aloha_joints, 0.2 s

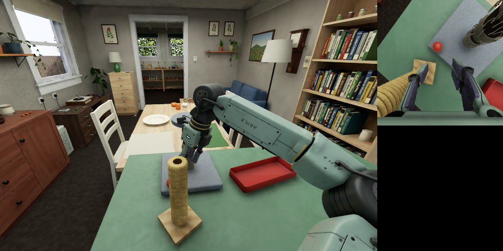R joints 49 108 -67 103 -62 92 2, 680 110 181, 6 27 -96, 87 -49 -8, 54. Torso joints 609. Base. Camera 246 18 522, 89 18 -42, 20 -98 0
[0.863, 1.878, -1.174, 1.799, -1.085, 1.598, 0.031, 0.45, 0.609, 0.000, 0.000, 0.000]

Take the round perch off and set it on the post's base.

[0.946, 1.791, -1.112, 1.727, -0.977, 1.554, 0.110, 0.43, 0.609, 0.000, 0.000, 0.000]
